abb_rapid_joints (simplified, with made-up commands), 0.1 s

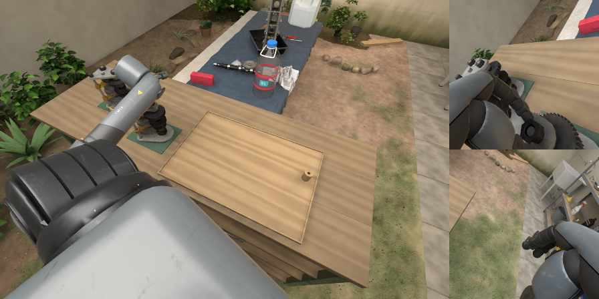R joints 5 136 -28 134 69 -17 63, 487 -381 331, 0 0 -100, 100 0 0, 96, tips 17 -13 122, 29 106 123, 6 107 125, -18 107 121. L joints -23 45 29 106 19 -79 59, 342 685 210, 1 1 -100, -30 -95 -1, 15, tips 16 -23 124, 25 -65 125, 6 -44 75, -13 -40 67. Torso joints 815. Base. Head 43 54. Camera 104 50 721, 43 40 -81, 68 -73 0
T_ROB_R: MoveAbsJ [4.5,135.5,-28.4,134.0,69.4,-16.8,62.9], v10, fine, tool0;
T_ROB_R: g_MoveTo 96.0;
T_ROB_R: Set_thumb [16.8,-12.7,121.9];
T_ROB_R: Set_index [29.1,106.0,123.5];
T_ROB_R: Set_middle [5.6,107.0,124.6];
T_ROB_R: Set_ring [-18.0,106.8,121.1];
T_ROB_L: MoveAbsJ [-23.2,44.6,28.5,105.9,19.2,-78.7,58.8], v10, fine, tool0;
T_ROB_L: g_MoveTo 15.4;
T_ROB_L: Set_thumb [16.5,-22.5,123.9];
T_ROB_L: Set_index [25.1,-64.8,124.8];
T_ROB_L: Set_middle [5.6,-43.9,74.6];
T_ROB_L: Set_ring [-13.1,-40.3,66.5];
Set_torso [815.3];
Set_base [0.0,0.0,0.0];
Set_head [43.1,53.9];

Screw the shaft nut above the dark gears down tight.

T_ROB_R: MoveAbsJ [4.8,135.7,-28.7,134.1,69.3,-16.6,63.0], v20, fine, tool0;
T_ROB_L: MoveAbsJ [-26.0,45.6,30.3,106.2,24.8,-72.9,49.2], v150, fine, tool0;
T_ROB_L: g_MoveTo 11.5;
T_ROB_L: Set_thumb [17.4,-27.5,123.0];
T_ROB_L: Set_index [25.3,-63.0,124.8];
T_ROB_L: Set_middle [5.6,-44.0,74.2];
T_ROB_L: Set_ring [-13.2,-40.3,66.1];
Set_base [0.1,0.0,0.0];
